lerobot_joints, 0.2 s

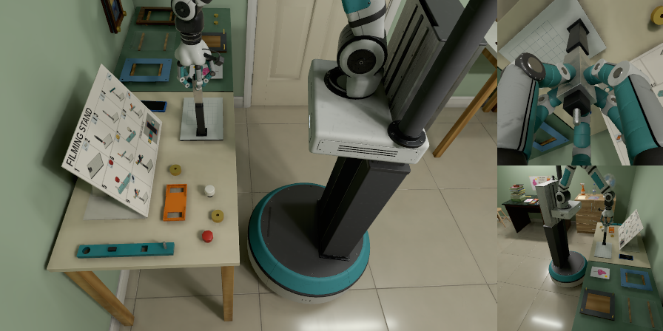R joints 7 20 117 1 43 -18, 519 -54 1000, 0 1 -100, 98 17 0, 20, tips 0 -21 145, 16 -4 146, 7 15 144, -7 15 144, -19 -5 145. Torso joints 739. Base. Camera 290 772 1647, 3 -62 -78, -99 -11 5
{"j1.pos": 7.1, "j2.pos": 20.3, "j3.pos": 117.0, "j4.pos": 0.6, "j5.pos": 42.8, "j6.pos": -17.6, "grip.pos": 12, "thumb_x.pos": 0.0, "thumb_y.pos": -20.8, "thumb_z.pos": 144.9, "index_x.pos": 16.2, "index_y.pos": -4.1, "index_z.pos": 145.6, "middle_x.pos": 6.5, "middle_y.pos": 15.0, "middle_z.pos": 144.1, "ring_x.pos": -7.0, "ring_y.pos": 14.7, "ring_z.pos": 144.2, "little_x.pos": -19.2, "little_y.pos": -5.5, "little_z.pos": 144.8, "t1.pos": 738.9, "forward.pos": 0.0, "left.pos": 0.0, "turn_left.pos": 0.0}

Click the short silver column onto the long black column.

{"j1.pos": 7.0, "j2.pos": 20.9, "j3.pos": 117.1, "j4.pos": 0.6, "j5.pos": 42.2, "j6.pos": -17.6, "grip.pos": 22, "thumb_x.pos": 0.0, "thumb_y.pos": 19.0, "thumb_z.pos": 110.5, "index_x.pos": -31.8, "index_y.pos": 9.9, "index_z.pos": 85.7, "middle_x.pos": -6.5, "middle_y.pos": -29.0, "middle_z.pos": 102.1, "ring_x.pos": 7.0, "ring_y.pos": -28.2, "ring_z.pos": 102.3, "little_x.pos": 27.8, "little_y.pos": 8.6, "little_z.pos": 90.9, "t1.pos": 739.0, "forward.pos": -0.1, "left.pos": 0.0, "turn_left.pos": 0.0}
